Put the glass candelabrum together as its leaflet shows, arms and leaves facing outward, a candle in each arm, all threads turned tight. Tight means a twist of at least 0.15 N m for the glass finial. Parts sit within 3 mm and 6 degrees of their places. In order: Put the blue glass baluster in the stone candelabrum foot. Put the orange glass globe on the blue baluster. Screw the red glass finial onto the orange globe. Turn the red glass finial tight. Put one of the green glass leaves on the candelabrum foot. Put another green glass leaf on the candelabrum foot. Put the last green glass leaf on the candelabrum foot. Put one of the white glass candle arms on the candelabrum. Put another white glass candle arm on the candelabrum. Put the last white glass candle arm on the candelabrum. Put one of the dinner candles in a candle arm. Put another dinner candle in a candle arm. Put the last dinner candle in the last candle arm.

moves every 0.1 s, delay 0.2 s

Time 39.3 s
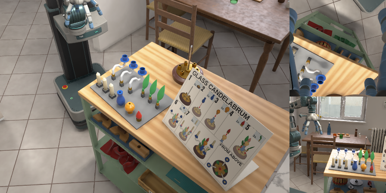C546 R418691577500600500585500552160t500407658i593500658m500593658r407500658e386647639

hold
R500497500
R500490500e500491500
R500482500e500482500
R500477500e500477500
R500478500e500478500
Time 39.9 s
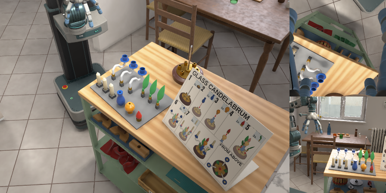C546 R418687577500600500585500552160t500407658i593500658m500593658r407500658e386644638

R500482500e499479501
R500490500e499486501
hold
hold
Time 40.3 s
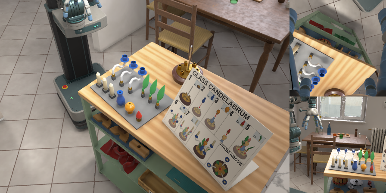C546 R418680577500600500585500552160t500407658i593500658m500593658r407500658e386637638

R500499500
hold
hold
R500498500t500508500i492500500m500492500r508500500
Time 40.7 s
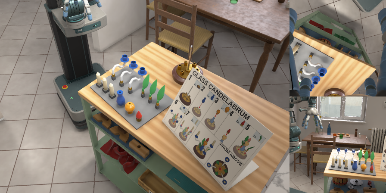C546 R418680577500600500585500552160t500407658i593500658m500593658r407500658e386635639

R500497500t500512500i488500500m500488500r512500500
Rt500511500
Rt500511499i490500499m500490499r510500499
Rt500511500i489500500m500489500r511500500
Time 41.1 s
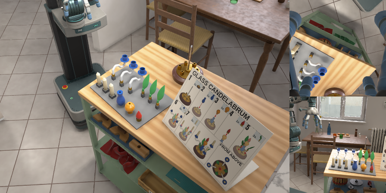C546 R418679577500600500585500552150t500416658i585500658m500585658r415500658e386635638

Rt500511500i489500500m500489500r511500500
Rt500512500i488500500m500488500r512500500
Rt500511500i489500500m500489500r511500500
Rt500511500i489500500m500489500r511500500 B503500502
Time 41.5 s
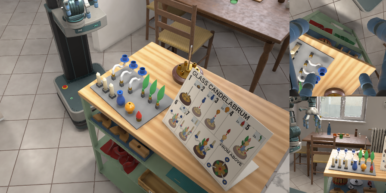C546 R418679577500600500585500552122t500431658i571500658m500571658r429500658e386635638

Rt500512500i489500500m500489500r511500500 B512500507
Rt500512500i489500500m500489500r511500500 B524500516
Rt500512500i488500500m500489500r511500500 B536501524
Rt500512500i488500500m500488500r512500500 B547501530
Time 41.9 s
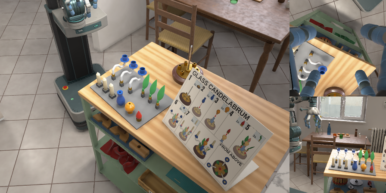C546 R423679574500600500584500554095t500445658i559500658m500559658r441500658e390635634

Rt500512500i488500500m500488500r512500500 B555502534
Rt500513500i488500500m500488500r512500500 B560502538
R501500500t500513500i487500500m500487500r513500500 B562502539
Rt500506500i487500500m500487500r513500500 B562502538
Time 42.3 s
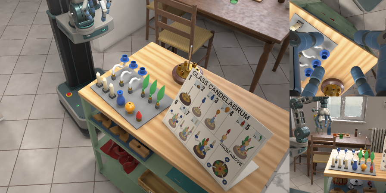C546 R447679560500600500578500562067t500460658i545500658m500545658r455500658e408635617

Ri498500499m500496499r504500499 B559502537
Rt500510497i486500496m500486496r514500496 B553502533
Rt500502500i496500500m500496500r504500500 B545501527
Rt500510496i483500495m500484495r516500495 B534501520
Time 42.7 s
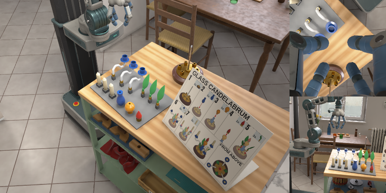C546 R472679549500600500572500570050t500466658i536500658m500536658r464500658e424635603

Rt500496501i501500501m500502501r498500501 B522501514
R498499501i503500501m500503501r497500501 B510500506
hold
Rt500498501
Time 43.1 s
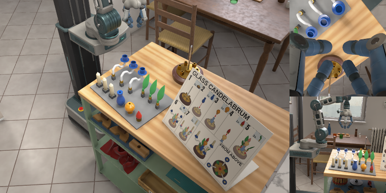C546 R487679544500600500567500574035t500472656i526500655m500526655r474500655e438635594

hold
hold
R508501499500502500500t500503499i497500499m500497499r503500499
R517503498500504500500t500513495i481500493m500481493r519500493
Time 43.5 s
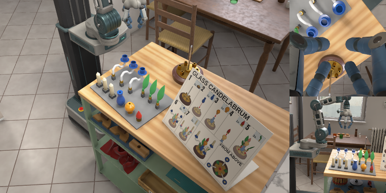C546 R486679544500600500568500574044t500468657i531500657m500531657r469500657e438635594

R532507496500508500500t500505498i493500498m500493498r507500498
R543510495500511500500t500514494i478500490m500479490r522500490
R550512494500513500500t500499501i500500501m500500501r500500501
R554513494500513500500t500509497i486500494m500486494r514500494
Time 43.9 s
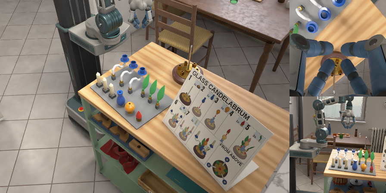C546 R495681543500600500574500568025t500477654i520500654m500520654r480500654e443635591

R555513495499513499500t500491505i514500507m500513507r486500507
R556513495499513499500
R555513496499513499500
R556514495500512499500
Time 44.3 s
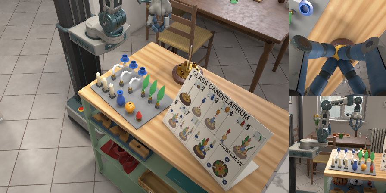C546 R518686541499600500585500553019t500479655i516500653m500516653r484500653e460634584

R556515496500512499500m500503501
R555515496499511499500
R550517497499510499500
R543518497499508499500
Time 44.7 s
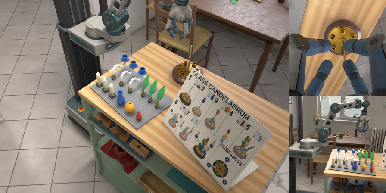C546 R542692539499600501593500536035t500472658i527500658m500527657r473500658e480640578

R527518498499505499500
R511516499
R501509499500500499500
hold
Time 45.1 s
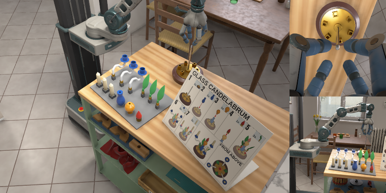C546 R557700538499600500596501527036t500472658i527500658m500527658r473500658e496649574

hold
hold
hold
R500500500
